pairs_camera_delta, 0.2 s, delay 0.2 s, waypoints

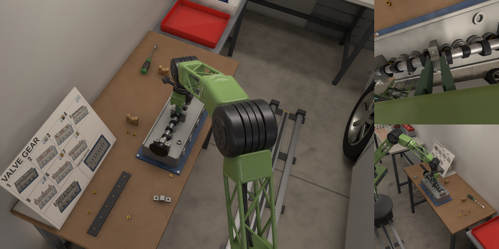R -33 -57 1354, -11 58 81, 38 -73 57, 17. Base. Camera 1205, 11 -58 -81

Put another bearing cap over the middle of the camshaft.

position x=+0 y=+1 z=+2 rotation rx=-0.3 ry=+0.4 rz=+0.1 grip=+10 | base forward=+0 left=+0 turn_left=+0.0
